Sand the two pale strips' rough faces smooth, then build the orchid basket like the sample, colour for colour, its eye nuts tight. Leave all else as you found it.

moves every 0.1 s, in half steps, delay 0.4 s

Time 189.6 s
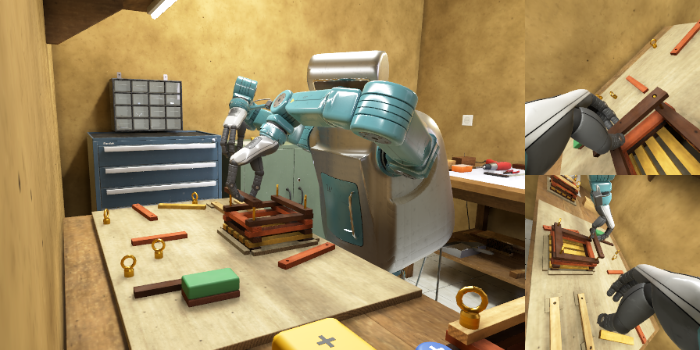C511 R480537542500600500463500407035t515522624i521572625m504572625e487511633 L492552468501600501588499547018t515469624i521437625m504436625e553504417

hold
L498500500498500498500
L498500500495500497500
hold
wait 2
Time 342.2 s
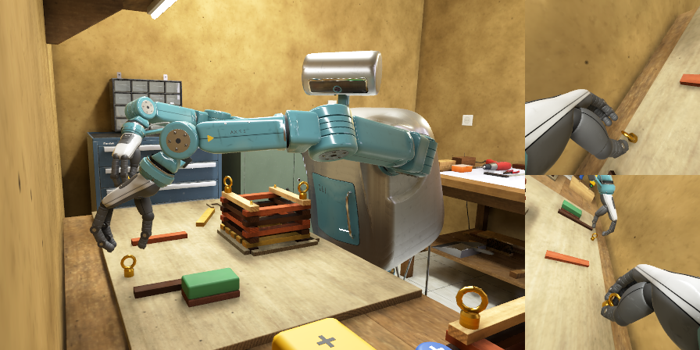C511 R413553504499600500486500401009t515536624i521560625m504559625e461517580 L438565423500600500599500513040t515480624i521426625m504426625e534514435

R588484499502436498500
R590488499502436498500
R590490499500434498500
R590492499500434498500
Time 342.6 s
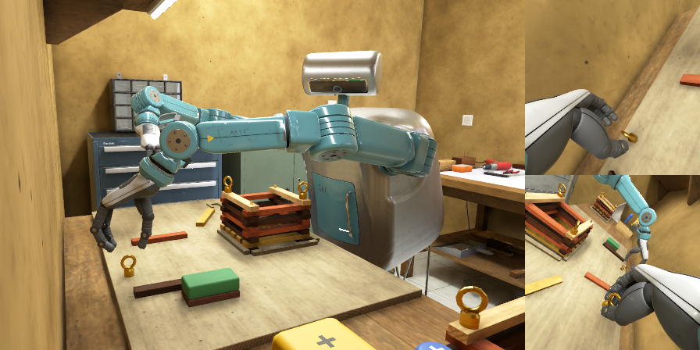C511 R431548504499600500533500406009t515536624i522560625m505559625e461517581 L438565423500600500599500513040t515480624i521426625m504426625e534514435

R590494499502434500500e506496471
R588494499502436500500t502512496m500495497e507494467
R588494499502436498500e510496465
R588496499500436498500
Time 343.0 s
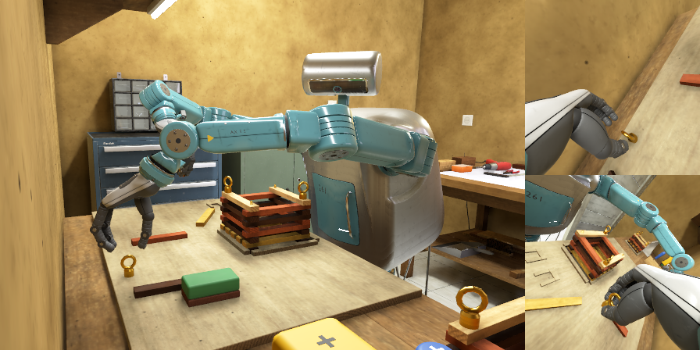C511 R450544504500600500573500432009t515536624i522560625m505559625e461516577 L438565423500600500599500513040t515480624i521426625m504426625e534514435

R588496499500436498500
R590498501500436498500
R590498501500434500500e518486455
R588500499500434500500e523476452
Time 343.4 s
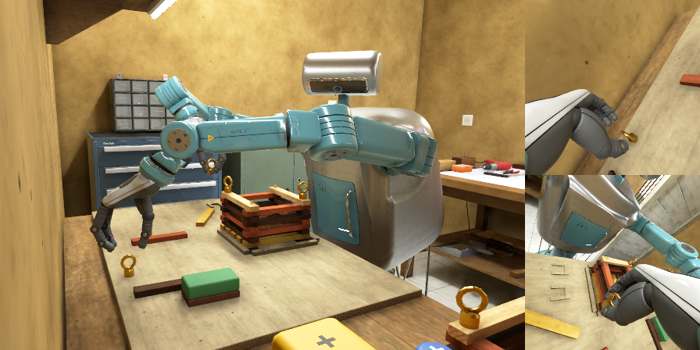C511 R469543504499600500596501473008t516536624i522560625m504559625e463515571 L438565423500600500599500513040t515480624i521426625m504426625e534514435

R588500499502436500500e528478449
R586506501502438500500e530478449
R580512501500442498500e532480450
R555522500500456498500e522494464
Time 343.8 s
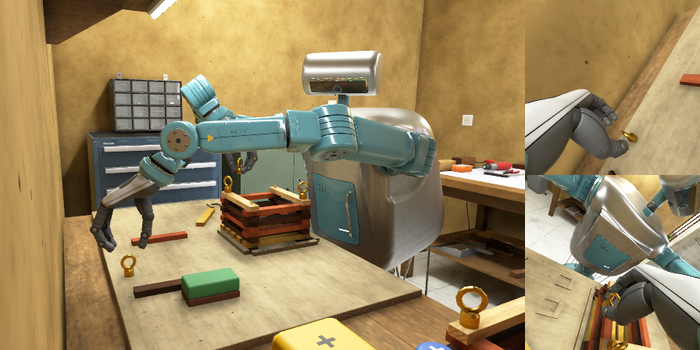C511 R488542504500600500598500521008t516536624i522560625m504558624e465515562 L438565423500600500599500513040t515480624i521426625m504426625e534514435

R529526500500474500500e511504480
R510520500500490500500e504502493
hold
hold
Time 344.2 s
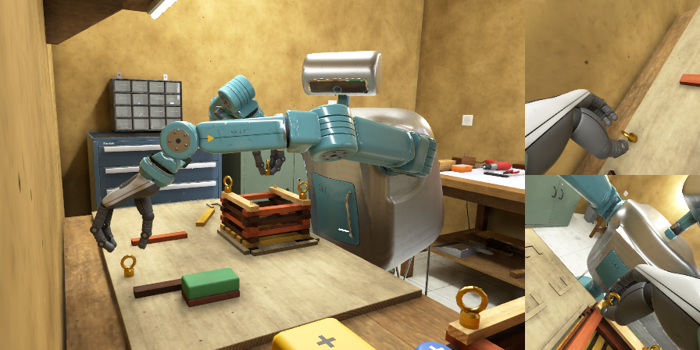C511 R506544504499600500578500562008t516536624i522560625m504558624e472510551 L438565423500600500599500513040t515480624i521426625m504426625e534514435

hold
hold
hold
R498504498504500499500t502512496m500496499
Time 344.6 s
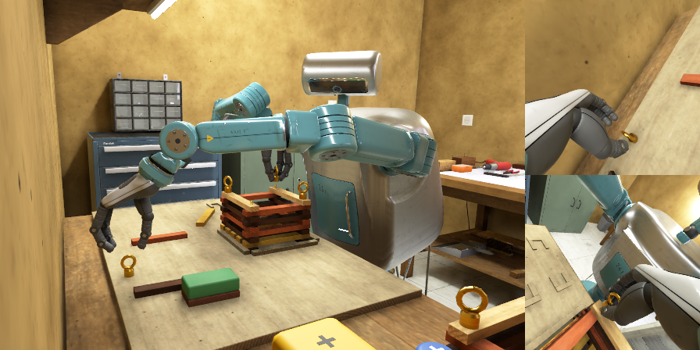C511 R510547504500600500570500571008t516536624i522560625m504558624e473510548 L438565423500600500599500513040t515480624i521426625m504426625e534514435

R495506495508500500500
R497508495
R498506498
R500506500
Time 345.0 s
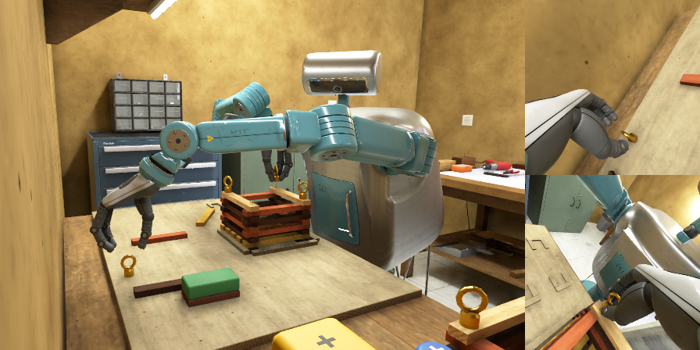C511 R510547504500600500570500571008t516536624i522560625m504558624e473510548 L438565423500600500599500513040t515480624i521426625m504426625e534514435

R500506500
R500508500
R500508500
hold
